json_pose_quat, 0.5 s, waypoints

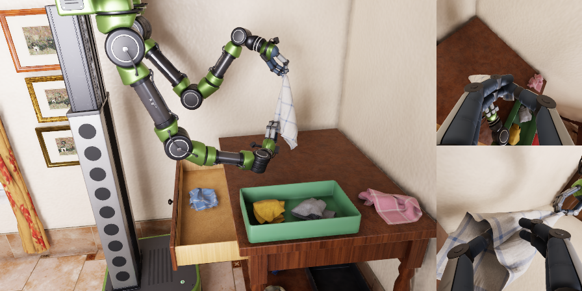R 649 3 962, 47 69 54, -31 -44 84, 32, tips 0 -25 145, 12 24 146, -12 24 146. L 693 18 1205, 64 -6 -77, 37 -84 38, 0, tips 0 -1 139, 12 -1 142, -12 -8 145. Base. Camera 212 -1309 1542, 12 89 -43, 99 -16 -5
{"right": {"position": [0.649, 0.003, 0.962], "rotation": [0.262, 0.139, 0.458, 0.838], "gripper": 0.032, "thumb": [0.000, -0.025, 0.145], "index": [0.012, 0.024, 0.146], "middle": [-0.012, 0.024, 0.146]}, "left": {"position": [0.693, 0.018, 1.205], "rotation": [0.124, 0.906, 0.250, 0.320], "gripper": 0.000, "thumb": [0.000, -0.001, 0.139], "index": [0.012, -0.001, 0.142], "middle": [-0.012, -0.008, 0.145]}, "base": [0.000, 0.000, 0.000]}

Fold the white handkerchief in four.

{"right": {"position": [0.650, 0.003, 0.969], "rotation": [0.261, 0.139, 0.458, 0.839], "gripper": 0.034, "thumb": [0.000, -0.027, 0.146], "index": [0.012, 0.025, 0.147], "middle": [-0.012, 0.025, 0.147]}, "left": {"position": [0.693, 0.017, 1.205], "thumb": [0.000, -0.016, 0.129], "index": [0.012, 0.013, 0.134], "middle": [-0.012, 0.013, 0.134]}}
